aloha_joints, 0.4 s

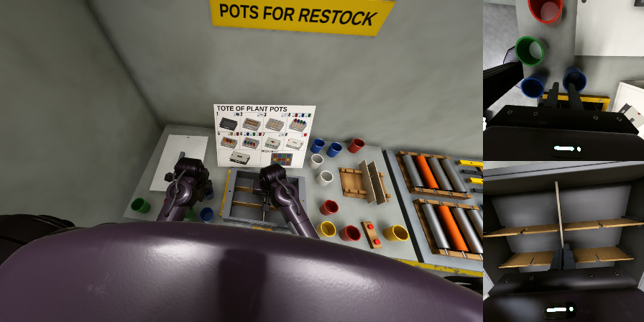R joints -7 4 -29 102 -1 -93 -149, 367 -59 51, 1 -1 -100, 0 100 -1, 2. L joints -22 6 -11 121 11 -98 -89, 330 190 98, 0 0 -100, 100 -1 0, 18. Torso joints 878. Base. Camera 120 9 753, 50 7 -86, 13 -99 0
[-0.389, 0.108, -0.190, 2.118, 0.198, -1.712, -1.555, 0.17, -0.122, 0.077, -0.513, 1.774, -0.023, -1.625, -2.597, 0.02, 0.878, 0.000, 0.000, 0.000]

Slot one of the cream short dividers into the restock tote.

[-0.387, 0.108, -0.190, 2.116, 0.197, -1.713, -1.556, 0.17, -0.121, 0.074, -0.508, 1.762, -0.026, -1.618, -2.598, 0.22, 0.878, 0.000, 0.000, 0.000]
